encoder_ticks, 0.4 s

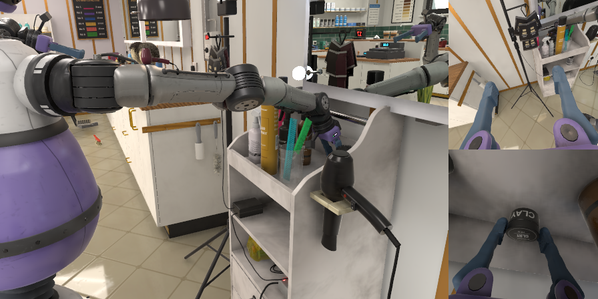R joints 84 49 -119 24 -75 48 -148, 602 -736 849, 29 -37 -88, 79 61 0, 57. L joints 56 32 -22 133 -112 79 20, 436 84 1197, 55 -76 -35, -81 -58 1, 100. Torso joints 217. Camera -551 -704 1246, 91 28 -31, 29 -96 -3
3000,2606,691,2326,1198,2590,361,57,2688,2416,1796,3560,777,2952,2275,100,217

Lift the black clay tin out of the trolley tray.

3059,2710,702,2502,1177,2573,232,48,2688,2416,1797,3560,778,2952,2275,100,217
